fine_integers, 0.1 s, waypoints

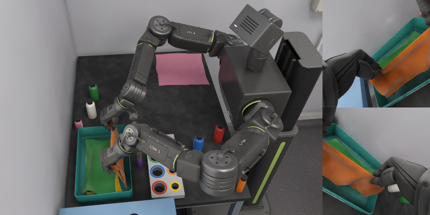R 580 32 125, 0 0 -100, 100 -1 0, 0, tips 13 31 106, 18 42 105, 6 42 106, -11 39 102, -24 40 92. L 581 199 125, -1 0 -100, -100 0 1, 0, tips 12 -34 105, 19 -43 106, 3 -40 107, -10 -38 102, -23 -40 91. Base. Camera 511 849 1107, -10 -67 -73, -99 12 3
58049,3187,12507,-22282,-22110,-24,0,1300,3083,10563,1804,4178,10541,572,4215,10585,-1066,3872,10247,-2354,4029,9190,58088,19940,12470,22161,-22231,-119,0,1234,-3374,10454,1860,-4300,10579,254,-4045,10654,-1031,-3829,10202,-2305,-3981,9150,0,0,0

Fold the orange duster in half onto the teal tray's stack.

60084,3059,11128,-22321,-22152,51,19,1849,7191,8089,1481,1858,9262,394,3073,9935,-1060,3846,10237,-2346,4025,9190,60049,20003,11048,22098,-22341,40,0,1866,-7019,8130,1553,-2056,9367,503,-2705,9851,-1006,-3824,10171,-2261,-4012,9123,8,11,10
